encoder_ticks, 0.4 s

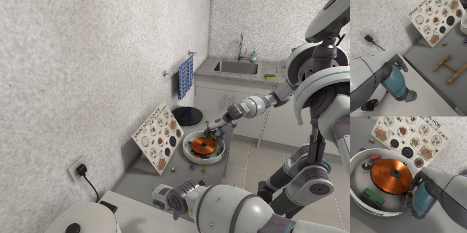R joints 16 44 -41 131 7 -75 51, 455 -145 829, 1 -1 -100, 99 11 1, 14, tips 24 34 133, 26 83 135, 9 54 92. L joints 28 93 -44 115 71 -27 14, 521 500 956, 1 0 -100, -95 31 -1, 50, tips 21 -10 153, 21 -106 155, 8 -54 93. Torso joints 550. Base. Camera 301 879 1702, 33 -76 -56, -93 -37 -4
2226,2551,1578,3537,2124,1190,2624,14,24,34,133,26,83,135,9,54,92,2370,3111,1545,3354,2861,1736,2211,50,21,-10,153,21,-106,155,8,-54,93,550,0,0,2048

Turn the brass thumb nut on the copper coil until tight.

2381,2698,1460,3468,2532,1489,2153,14,24,34,133,26,82,135,9,54,92,2370,3111,1545,3353,2862,1737,2209,49,21,-10,153,21,-106,155,8,-54,92,550,0,0,2048
